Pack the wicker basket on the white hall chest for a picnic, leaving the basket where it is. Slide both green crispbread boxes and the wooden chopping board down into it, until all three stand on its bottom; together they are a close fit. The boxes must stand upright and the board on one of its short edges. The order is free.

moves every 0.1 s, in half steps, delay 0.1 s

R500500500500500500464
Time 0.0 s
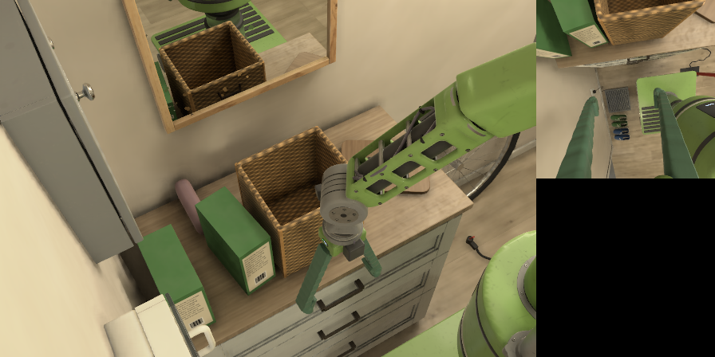C552 R520763379500600500588500547140e586610371

R485500504
R462500511499500502500
R434502520497500503500
R409502526496500505500
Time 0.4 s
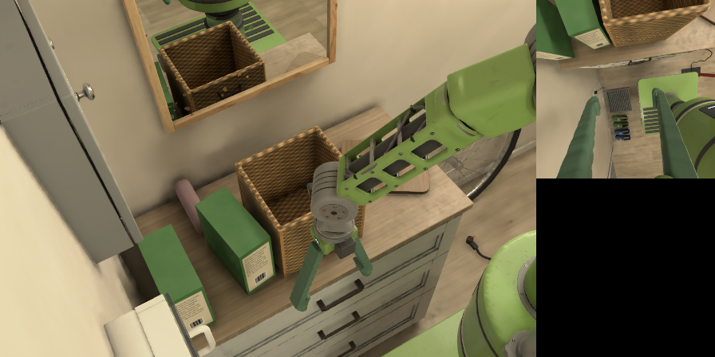C552 R512763381499600499588501547125e581613372

R398500530497500507500
R394500531496500509500
R393500532496500509500
R393500532497500507500
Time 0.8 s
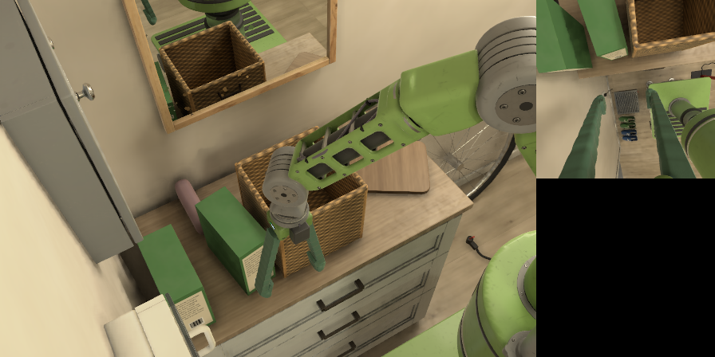C552 R489763388495600495588506547104e567621377

R393500532497500507500
R392502530496500509500
R391502532495502511500
R393504532497502512500
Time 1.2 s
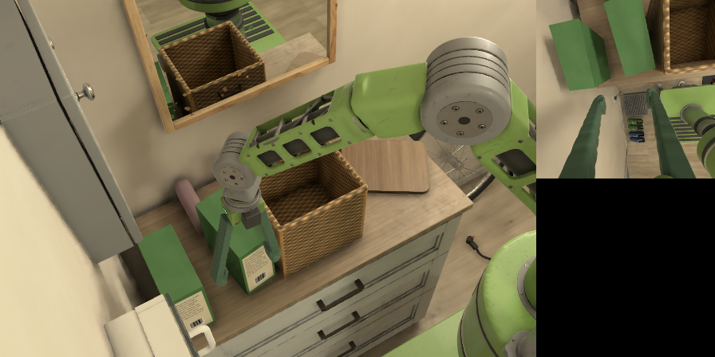C552 R466763395491599492588512547104e554632383

R394504531497500512500
R392502530499500513500
R391502532499502513500
R396502530498502514500
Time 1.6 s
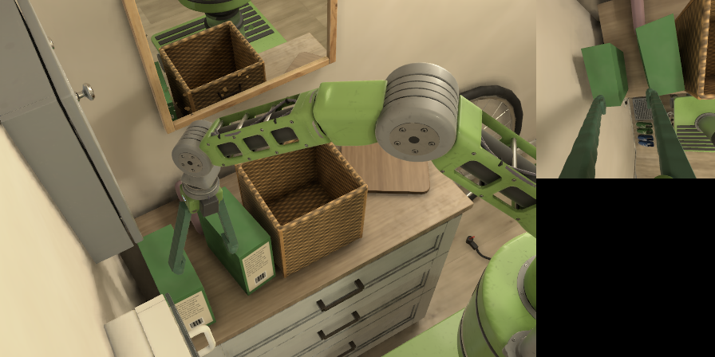C552 R442764402485598490587518546104e542648388

R414504524499500513500
R439506518498500510500
R465506508
R486504502
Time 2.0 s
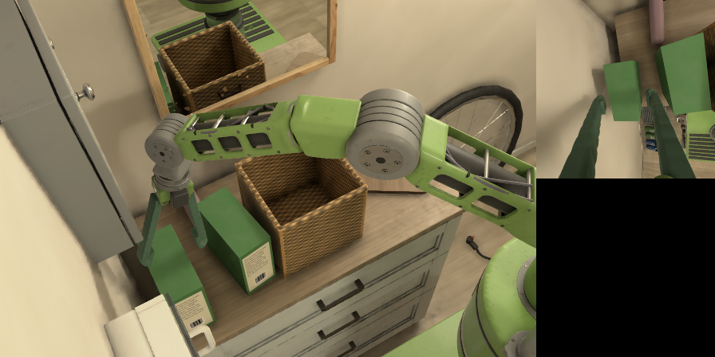C552 R429765406480597488586523545104e535660391

hold
hold
R498502499
R495516498
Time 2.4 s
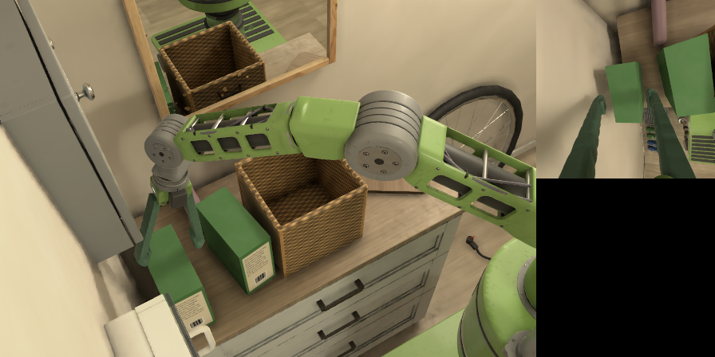C552 R428765406479597488586524545104e535660391

R492534494
R491546491
R491548491
R492542494
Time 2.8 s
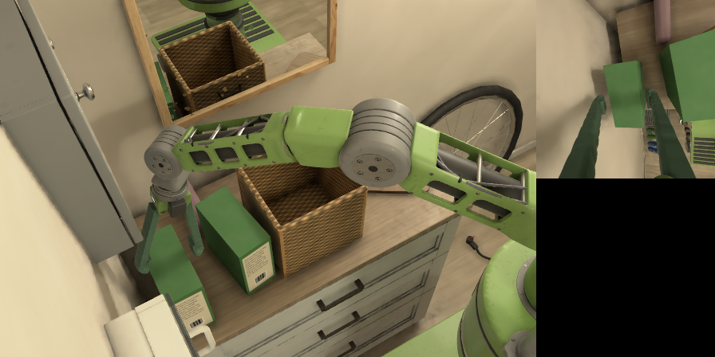C552 R426774404479597488586524545104e533665391

R491538496
R493532497
R495528498
R500516500
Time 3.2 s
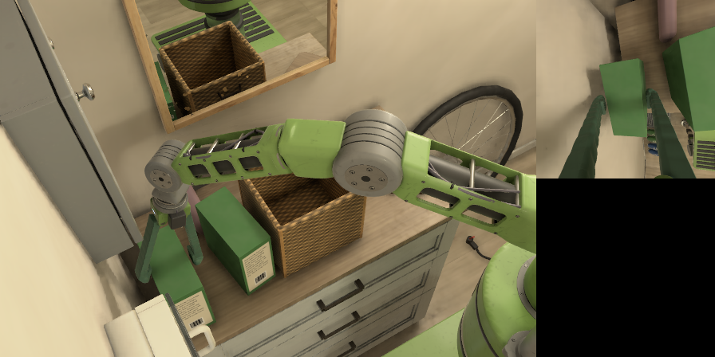C552 R425781403479597488586524545104e531670391

R507506503502500501500
R512496508503500499500
R516492509502500496495
R517492510502500495500
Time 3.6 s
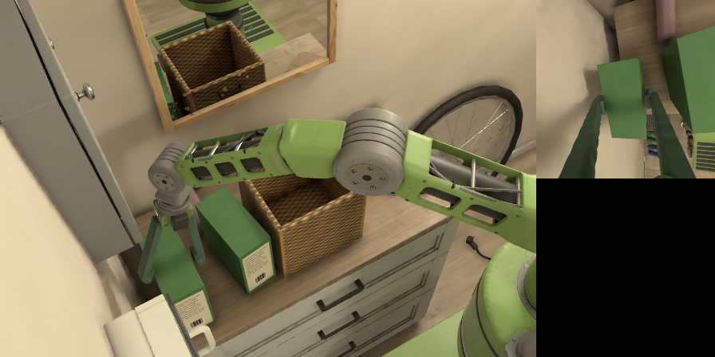C552 R427781405480597489586523546104e531668391

R517490510502500495491
R516488507503500493500
R515490507503500493500
R513490506502500495500
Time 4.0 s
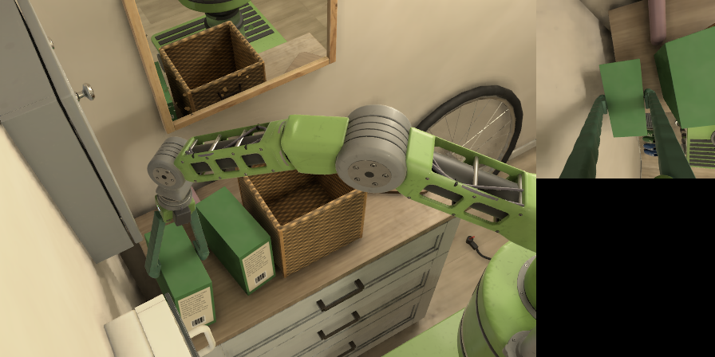C552 R430779406484598492587518546095e532667390

R510490507502500495500
R505492504
R496498498
hold
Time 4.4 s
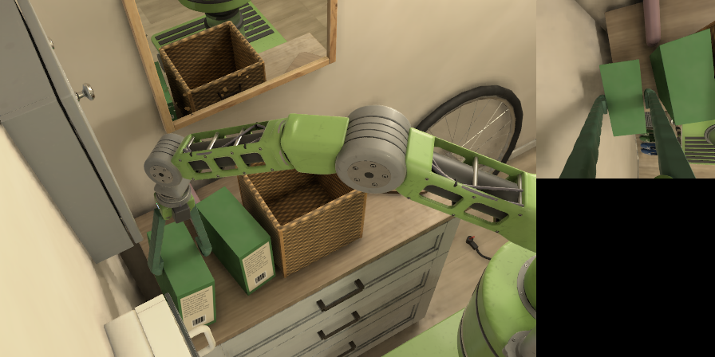C552 R431777407487599493587515546095e532667390

hold
hold
R500500500500500500491
hold
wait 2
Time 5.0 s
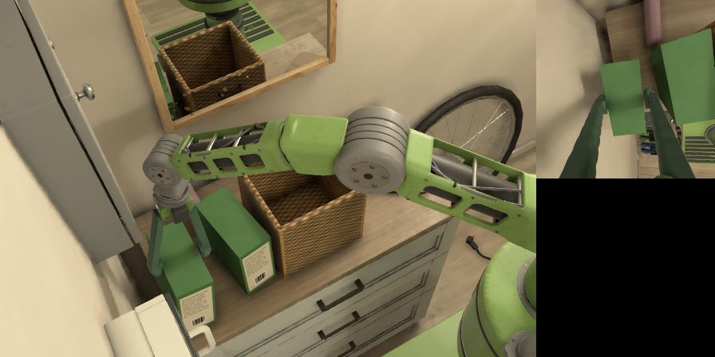C552 R431777407487599493587515546095e532668390

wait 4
R500500500500500500496
hold
hold
R502478501
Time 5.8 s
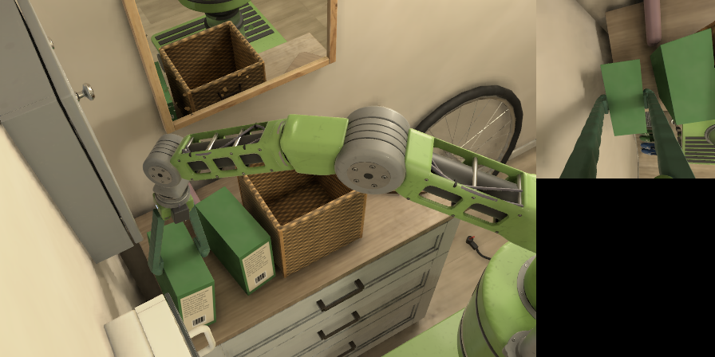C552 R431777407487599493587515546089e532667390

R506452501
R510422502
R515402505
R519394506499500502500
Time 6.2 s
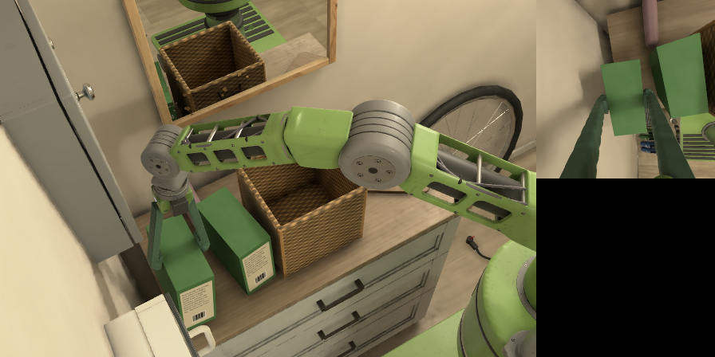C552 R433766407487599493587515546089e535659390

R523396506
R528396506499500502500
R528398506
R531398510
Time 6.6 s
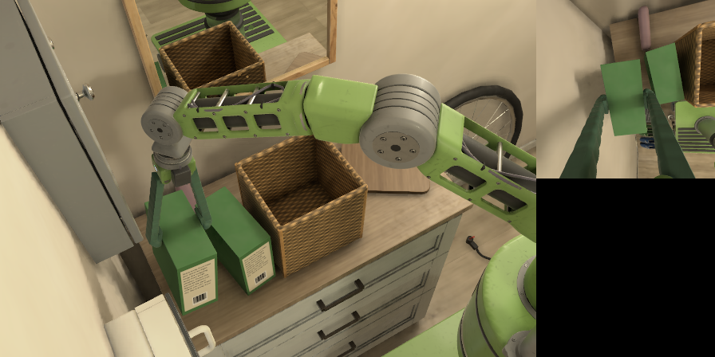C552 R438743409485599492587517546089e543646389

R535402514
R543406522
R550414530501500498500
R562432542502500495500
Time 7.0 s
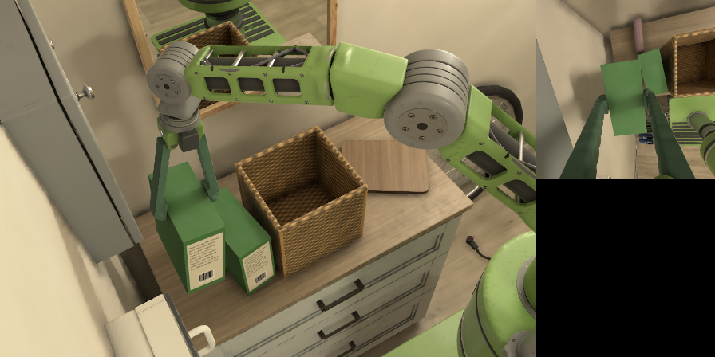C552 R447723413485599492587516546089e552637390

R571452552503500493500
R577472562503500493500
R579486567505500494500
R579498567503500493500
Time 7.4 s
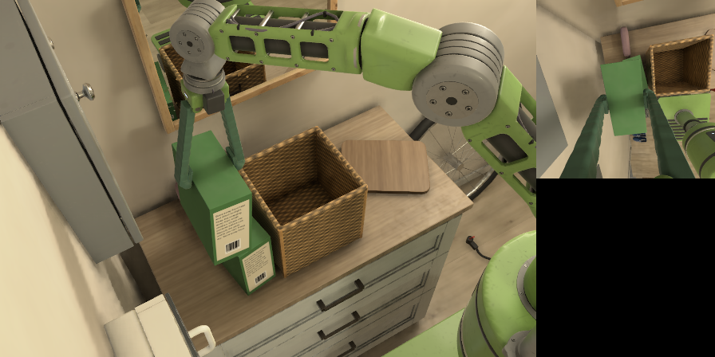C552 R463714424490599495588511547089e562628393

R578500569504500491500
R579500572504500491500
R578498569506500492500
R576498565505500494500
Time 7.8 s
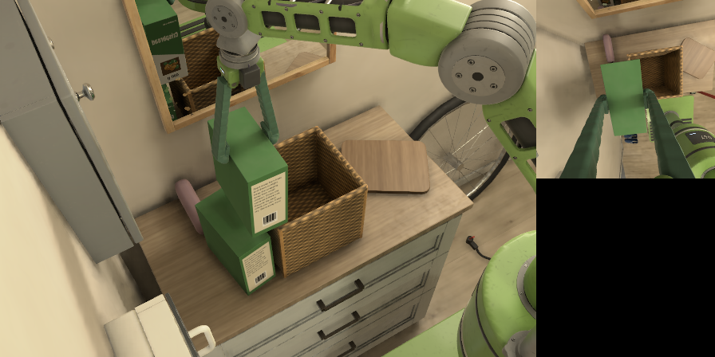C552 R480714440495600497588505547089e570624397

R567496559503500493500
R550502545
R531506529502500496500
R516502514
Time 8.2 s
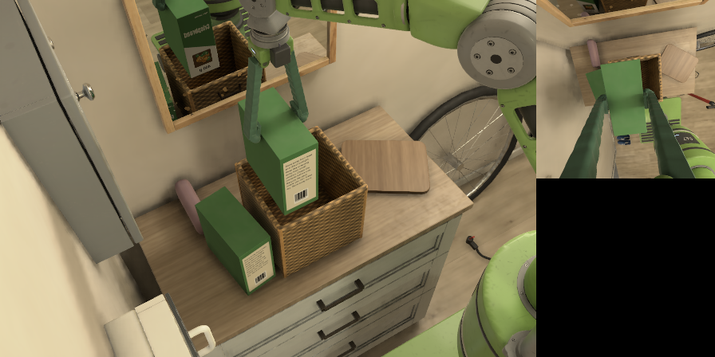C552 R493715451499600499588502547089e575622399

hold
R500498500501500498500
hold
R500500500
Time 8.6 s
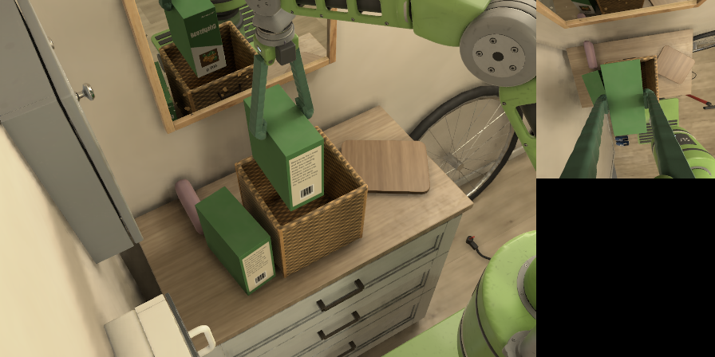C552 R494715452500600500588500547089e574622400

R504512502
R507528503497502501500
R505542502
R503550503497500501500
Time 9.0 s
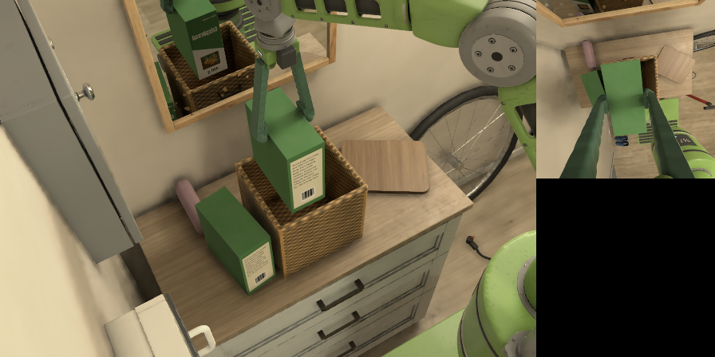C552 R495720453500600499589501546089e574622401

R502556501499500502500
R503560499498500504500
R501570498498500505500
R498580499496500505500
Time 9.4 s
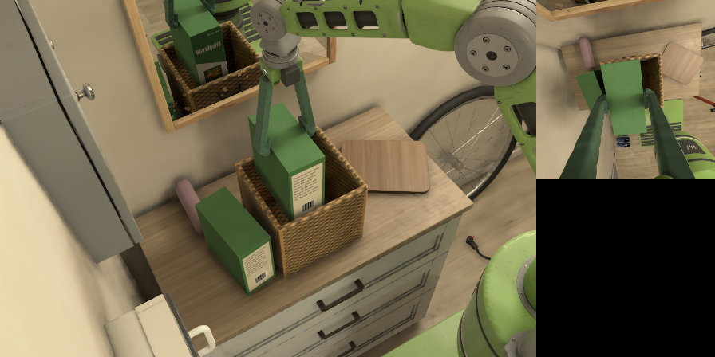C552 R495734453497600498588504547089e574624402

R498584499496500505500
R498586499497500507500
R501584498497500507500
R500580500498500505500
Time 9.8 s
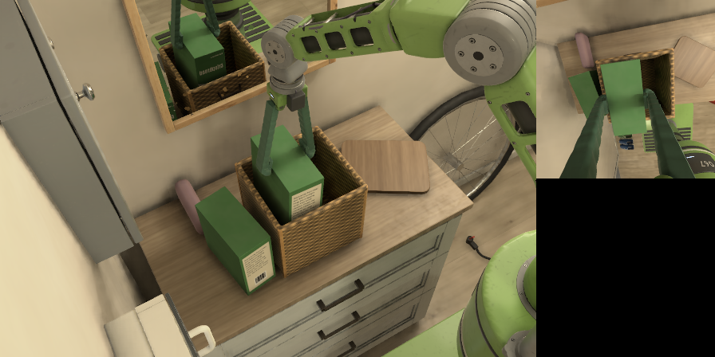C552 R495753452492600495588510546089e571628407

R500572500497500503500
R500560500
R501548498499500502500
R499538497
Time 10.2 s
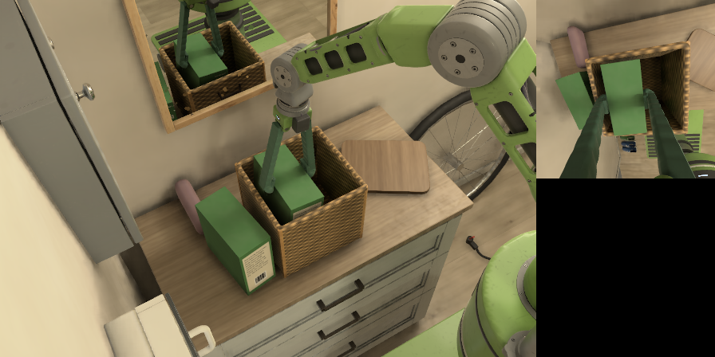C552 R495769453490599493588512546089e567633411

R499528497
R498524499501500498510
R498514499501500498505
hold
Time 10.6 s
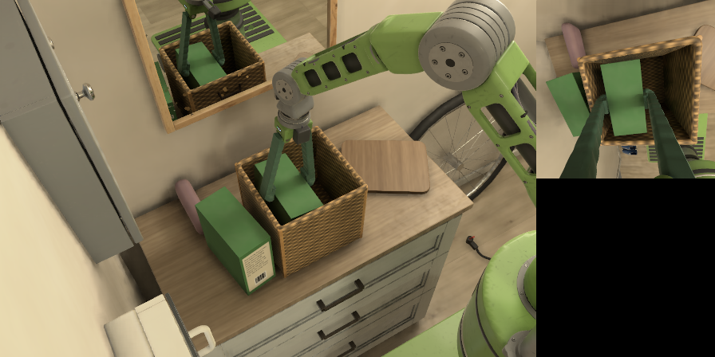C552 R494775452490599493588512546089e564635412

hold
hold
hold
hold
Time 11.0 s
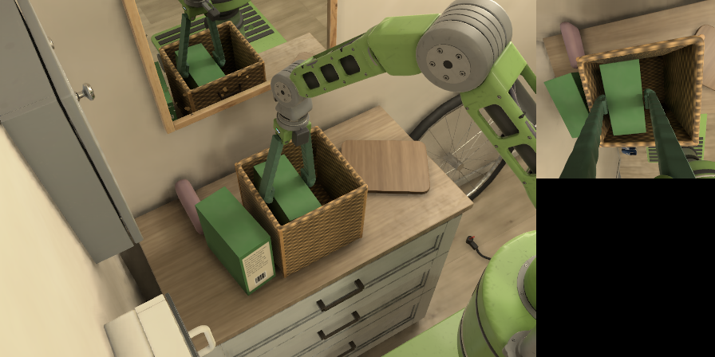C552 R494775452490599493588512546094e564635412

hold
R500476500
R498450499
R492432494500498500500
R480432486501496498500
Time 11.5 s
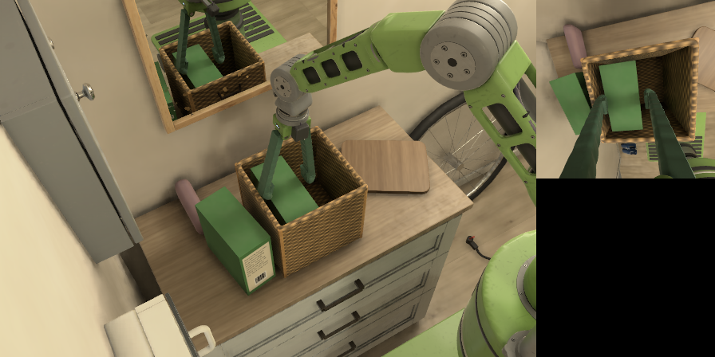C552 R494768452490599493588512546094e567631409

R451456469502494495500
R422484449504490491500
R407500440507488490500
R408502441506488492500
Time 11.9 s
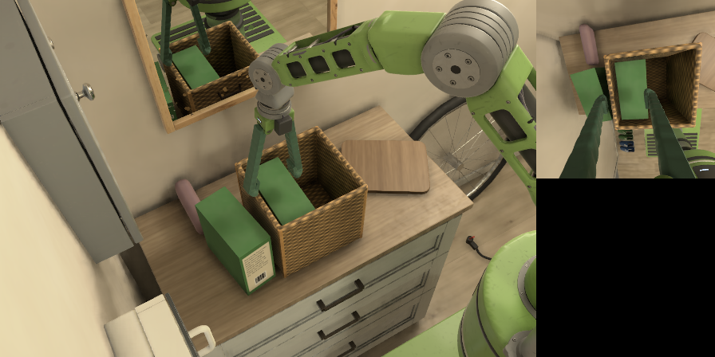C552 R481760444495600496585507552094e558636403

R415504441505488494500
R420510448503490497500
R439520461503492499500
R464522477
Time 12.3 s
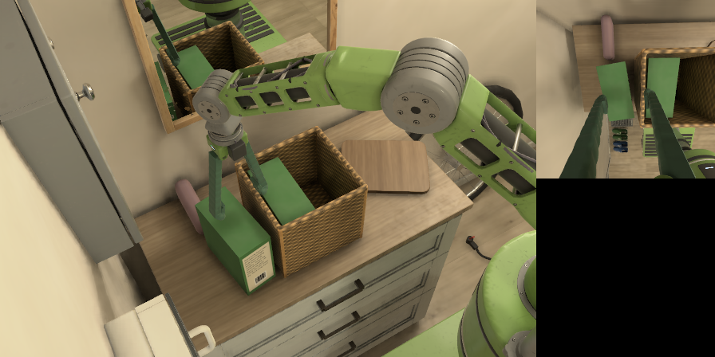C552 R463762432500600499581500559094e546647398

R484514491501498503500
R495504498
hold
hold
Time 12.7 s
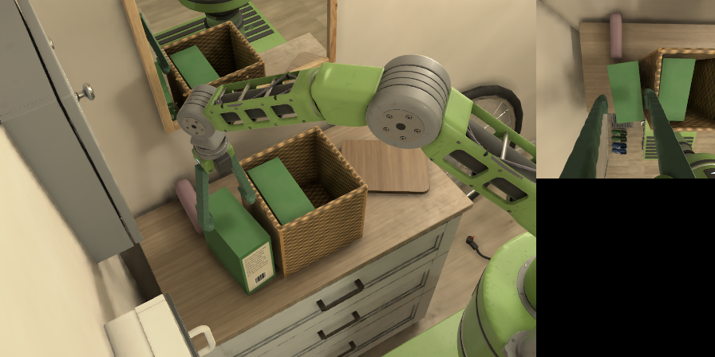C552 R460764430500600500580500560094e544649397

R496512498
R494524495
R495530496
R498530499
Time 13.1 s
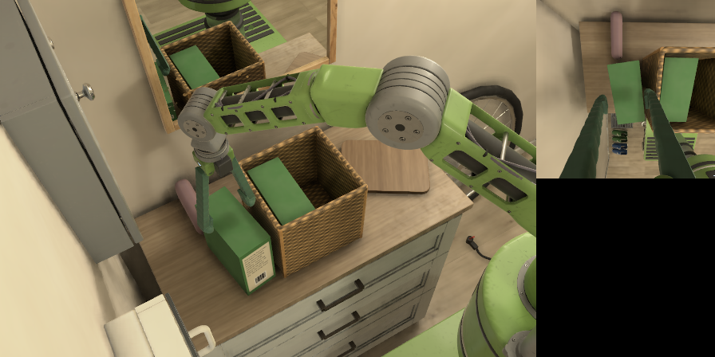C552 R459767429500600500580500560094e543651397

R505528504
R508526506
R506524505
R504520502
